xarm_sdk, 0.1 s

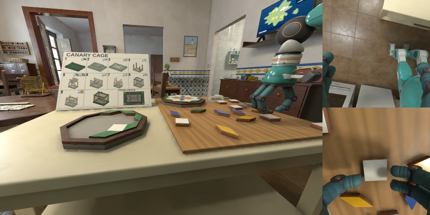R 413 -494 35, 1 1 -100, 23 97 1, 39, tips 0 -28 129, 12 27 131, -12 27 131. L 289 357 268, 0 0 -100, 0 -100 0, 126, tips 0 75 145, 12 -74 147, -12 -74 147. Base. Head -19 16. Camera 181 -30 156, 91 -31 -27, -32 -95 0
right.set_servo_cartesian([412.8, -493.9, 34.7, 179.2, 0.6, 166.6])
right.set_gripper_position(260)
right.move_thumb(0.0, -28.5, 129.5)
right.move_index(11.5, 27.2, 130.7)
right.move_middle(-11.5, 27.3, 130.5)
left.set_servo_cartesian([289.3, 356.5, 268.2, 179.7, 0.2, 0.0])
left.set_gripper_position(850)
left.move_thumb(0.0, 75.1, 145.4)
left.move_index(11.5, -74.0, 146.6)
left.move_middle(-11.5, -74.0, 146.6)
base.move(0.0, 0.0, 0.0)
head.move(-18.6, 15.9)

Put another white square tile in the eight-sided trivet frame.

right.set_servo_cartesian([411.7, -494.1, 27.7, 179.2, 0.6, 166.6])
right.set_gripper_position(262)
right.move_thumb(0.0, -28.7, 129.5)
right.move_index(11.5, 27.3, 130.6)
right.move_middle(-11.5, 27.4, 130.4)
base.move(0.1, 0.0, 0.0)
head.move(-18.5, 15.9)
